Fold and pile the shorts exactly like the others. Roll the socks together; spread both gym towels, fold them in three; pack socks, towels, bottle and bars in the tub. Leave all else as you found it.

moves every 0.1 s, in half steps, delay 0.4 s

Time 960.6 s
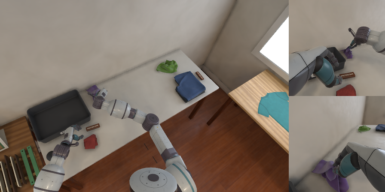C557 R426849475451578538561500579000t522546654i530564655m506559654e543836403 L408836376539584538547517414040t522472653i530411654m506411655e383811220

R515446495511488491500e526468512
R510464495508492494500
hold
R499502502500500500500
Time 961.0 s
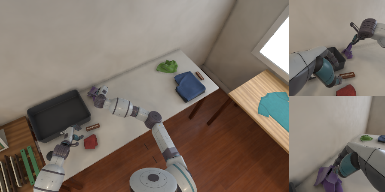C557 R430837474455579540554488584000t522546654i530564655m506558654e547831405 L408836376539584538547517414040t522472653i530411654m506411655e383811219

hold
hold
hold
hold
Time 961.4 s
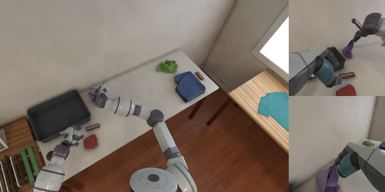C557 R432831474456579542549482585000t522546654i530564655m506558654e551826407 L409836376539584538547517414040t522472653i530411654m506411655e383810219

hold
hold
hold
hold
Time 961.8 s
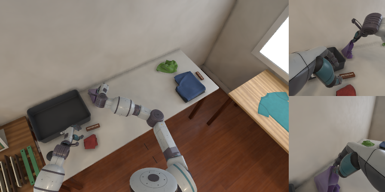C557 R432831474456579542549483585000t522546654i530564655m506558654e551826407 L409836376539584538547517414040t522472653i530411654m506411655e383810219

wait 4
R514470496506494492500 L506490508504500495500
R529440493513488488500 L511482518508500491500
R538426493516484485500e547464516 L515478523509500489500
R538432493516484485500e549460516 L515478523509500489500
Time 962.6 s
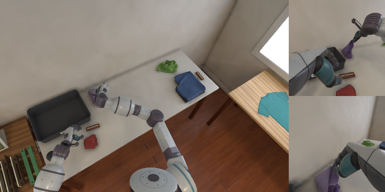C557 R431831474456579542549483585000t522546654i530564655m506558654e551826407 L408836376539584538547517414040t522472653i530411654m506411655e383810219

R536430494516484485500 L515478523509502489500
R536430494515484486500 L513480522509502489500
R535430493515484486500 L513478522509500489500e500494513
R536430494516484485500 L515480523509500489500
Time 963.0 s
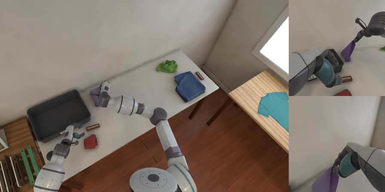C557 R438819473459579546540470587000t522546654i530564655m506558654e557822409 L411832380544579542548519414040t522472653i530411654m506411655e383811221

R538428493516484485500 L515478523509500489500
R536434491515484486500e547464506 L513482522509500489500
R535430493515484486500 L512478523510500488500
R536430494516484485500 L515478523510500488500
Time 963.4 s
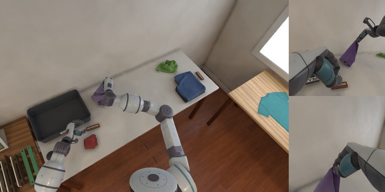C557 R445804472462577551526456586000t522547654i530564655m506558654e567814412 L414827385551572547549521415040t522472653i530411654m506411655e383811224

R539430491516484485500 L515478523509500489500e500494518
R542434491515484486500 L515480523509500489500
R545434491515484486500 L515478523509502489500
R542436491516484485500e558472497 L515482523509502489500
